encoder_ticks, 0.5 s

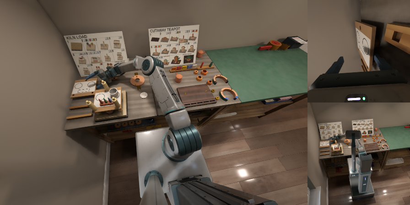R joints -7 74 41 63 49 53 -26, 589 502 906, -26 94 -23, 0 -24 -97, 95. Torso joints 497. Base. Camera -9 139 1493, 51 -9 -86, -17 -99 0
1967,2895,2514,2766,2604,2655,1750,95,497,0,0,2048

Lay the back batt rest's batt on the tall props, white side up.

1943,2908,2516,2748,2606,2641,1754,95,497,0,0,2048
